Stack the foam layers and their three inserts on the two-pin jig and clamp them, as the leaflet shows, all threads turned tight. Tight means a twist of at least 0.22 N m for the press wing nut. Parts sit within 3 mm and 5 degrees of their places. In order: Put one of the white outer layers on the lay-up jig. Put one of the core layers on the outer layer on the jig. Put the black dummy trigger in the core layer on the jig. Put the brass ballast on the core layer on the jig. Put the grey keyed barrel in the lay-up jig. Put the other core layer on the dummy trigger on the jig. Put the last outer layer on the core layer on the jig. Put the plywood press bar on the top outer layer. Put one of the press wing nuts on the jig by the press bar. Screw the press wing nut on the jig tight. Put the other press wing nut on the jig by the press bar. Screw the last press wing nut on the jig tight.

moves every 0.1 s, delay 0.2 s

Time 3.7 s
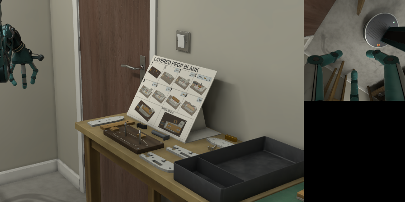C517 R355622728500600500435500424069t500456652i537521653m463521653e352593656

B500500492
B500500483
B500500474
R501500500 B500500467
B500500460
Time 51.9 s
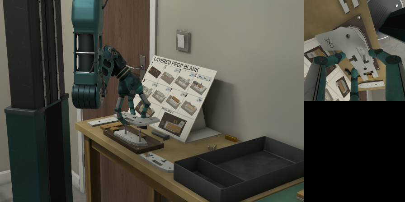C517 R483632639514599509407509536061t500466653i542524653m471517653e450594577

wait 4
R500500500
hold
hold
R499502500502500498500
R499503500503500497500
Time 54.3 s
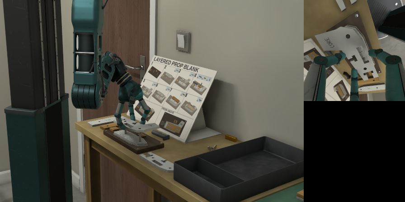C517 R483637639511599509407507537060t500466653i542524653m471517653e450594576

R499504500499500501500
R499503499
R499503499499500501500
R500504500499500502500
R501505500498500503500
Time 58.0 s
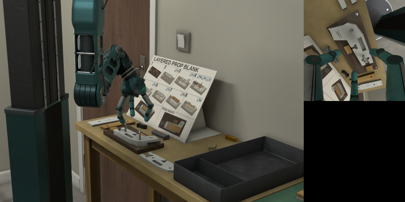C517 R483632643503600503405502533077t500452652i544525653m463521653e451594585

R501498517500494501500t500512500i489494500m511494500
R502498517500494500500t500512500i489494500m511494500
R501499517499494500500t500512500i489494500m509495500
R501500517499494500500t500511500i489494500m505497500
R502500517500494500500t500505500i490494500m504498500
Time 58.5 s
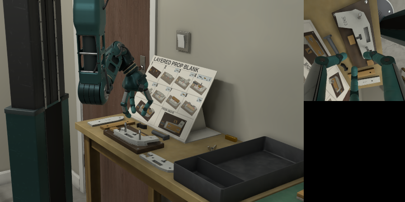C517 R484631652502600503402501522041t500471653i529517653m478513653e452595593

R502500517500494500500t500504500i495497500
R501499517500494500500i498499499m502499499
R501500516500494500500t500506498i495497497m506496497
R501500517500494500500t500501500i498499500m500500499
R502500517500494501500t500499500m499501500
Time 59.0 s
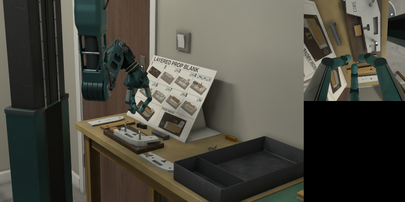C517 R485630661501600502401501510021t500482653i517510653m484509653e454594601

R502500517500494501500
R502500517500494500500m499501501
R501501516500495500500
R501503516500494500500
R501505516499494500500
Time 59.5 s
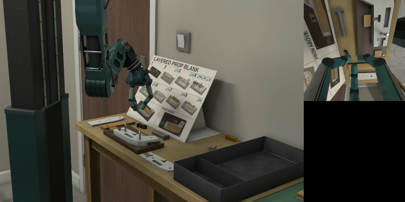C517 R486631671500600501400500499019t500482652i516509653m485509652e455593608

R501506516500495500500
R501508514500495500500
R501510513500495500500
R501512510500496500500
R501514508
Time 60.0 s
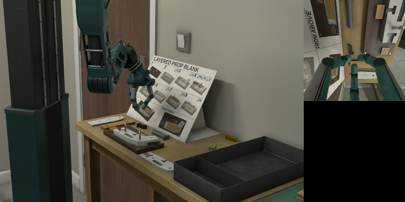C517 R486634679500600500401500488019t500482652i516509653m485509652e456591614

R500515505501498500500
R500515503
R500513501
R500508500
hold
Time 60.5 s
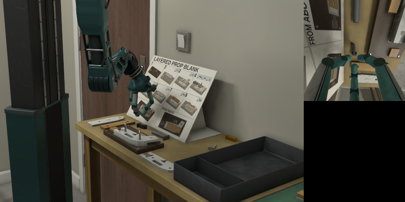C517 R487642683500600500401500483019t500482652i516509653m485509652e457591616

hold
R500500500
hold
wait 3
R500509500499501500500
R500518500
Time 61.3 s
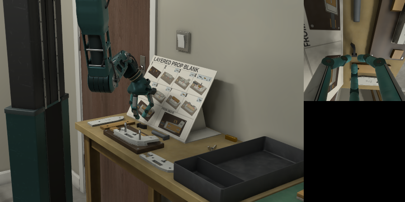C517 R487644683500600501401500483019t500482652i516509653m485509652e457591615

R500518501
R500515501
R500510500
R500506499
R500503499
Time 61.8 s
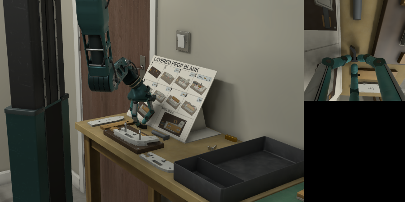C517 R487652684500600499401500484019t500482652i516509653m485509652e457590616

hold
R500500500
hold
Rt500503500i497498500m502499500
Rt500505500i495497500m504498500
hold
Rt500505500i495497500m504498500
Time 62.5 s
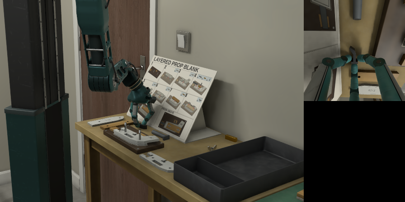C517 R487653684500600500401500484017t500483652i514508653m485508652e457590616

Rt500505500i495497500m502499500
Rt500502499i496497498m504498498
Rt500506496i490494493m510494494
Rt500511493i484491489m516491490
Rt500512493i484491489m517490489
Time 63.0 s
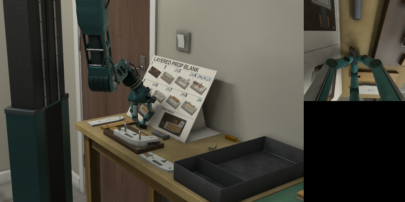C517 R487653684500600500401500484009t500487653i510506654m488507653e457590616

Rt500507496i489494493m512493493
Ri490494494
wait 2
R500489500
R501476501500503500500
R504467504500513500500
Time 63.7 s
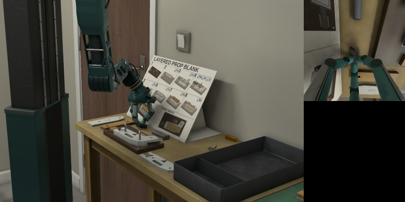C517 R487653684500600500401500484007t500488651i510506652m488507652e457590616

R508464507499524499500i489494493
R512470508499532499500t500509496i487493492m514492492
R513480507500536499500t500510495i485492491m515491491
R513487500504536498500t500511495m516490490
R512491491510532496500i485492491
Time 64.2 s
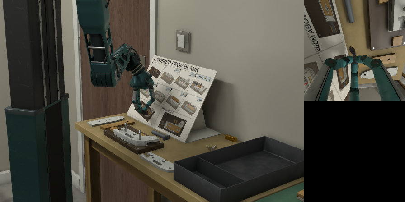C517 R490637686501600500401501516007t500488651i510505652m488507652e459587625

R507495483519528496500
R502497478526526496500
R499499478527526499500t500509495i486493492m515491491
R498500481525527503500t500506497i489495494m512493493
R498501484524529507500i489495494
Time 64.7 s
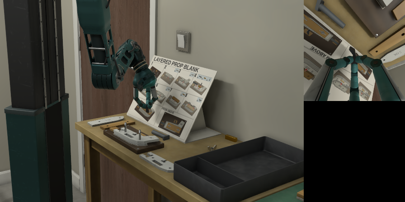C517 R495632681511596524427491568007t500489652i509505652m489507652e459590617

R498501487522529510500i489495494
R498501488521529512500i489495494
R498501488520530514500i489495494
R497501488518530516500i489495494
R497500489516530518500t500508496i488494493m513492492
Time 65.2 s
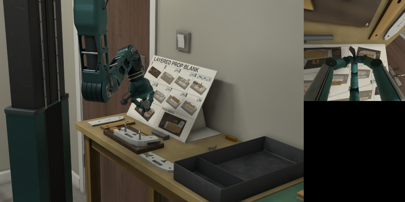C517 R494632673522580555475450583007t500488652i510506652m488507652e454594596

R498500491513530519500t500509495i486494492m515491491
R499500492511530520500t500511495i484493491m516490490
R498500491509530522500i484493491m516490490
R498500491508530523500i484493491m516490490
R498500491506530523500i484493491m516490490
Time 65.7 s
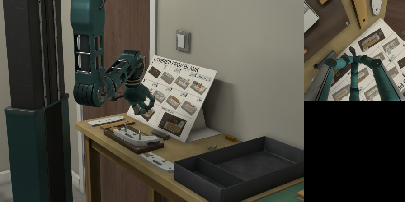C517 R493632668531572561539431561007t500489652i509505652m489507652e450595587

R498500490504529524500i484493490
R498499490503529525500t499510494i484493491
R498499490501529526500i484493491
R498500489499528526500i484493491m516490490
R498500488497527526500i484493491m516490490
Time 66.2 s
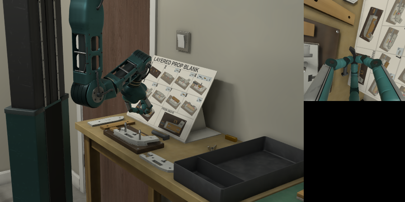C517 R491632662530581551589457516007t500489652i509505652m489507652e449594587

R497499486494528525500i484493491m516490490
R497499484491528524500i484493491m516490490
R496500481488528522500t499510495i484494491m516490490
R495500480486529520500t499508496i487495493m514491492
R495500481487531515500t499506497i489496494m512493493
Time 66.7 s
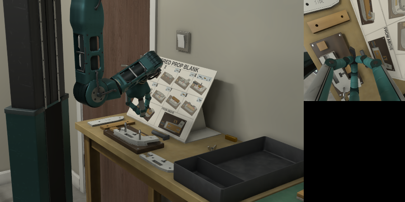C517 R489632655510594533594502466007t500489651i509505652m489507652e451595589

R495501482490533510500t499507497i488496494m513492493
R494502482495535505500t499509495i487495492m514491491
R493502483499537502500t499510495i485494491m516490490
R494504484501537500500t499511494i484494490m516490489
R495507486501533499500t499510495i484494491m516490490
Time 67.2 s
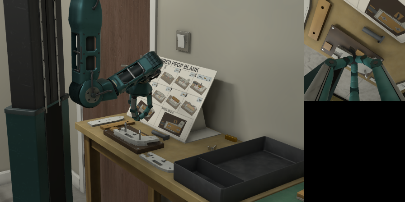C517 R486633644498599513555512418007t500488652i509505652m489507652e445594585

R497516491501522499500t499510495i484494491m516490490
R499524496500510499500t499510495i484494491m516490490
R500521499500503499500t499508496i487496493m514491492
R500512500t499506497i490497495m511493494
R500505500t499506497i490497495m512492493
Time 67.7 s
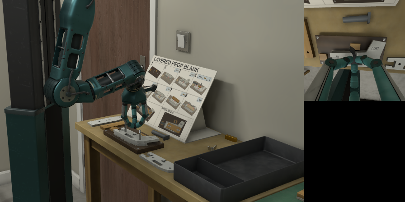C517 R484639638504599513510513401007t500489651i509505652m489507652e430590575

Rt499506497i489497495
Rt499507497i489497495
Rt499507497i489497495
Rt499507497i489497495
Ri489497494m513492492
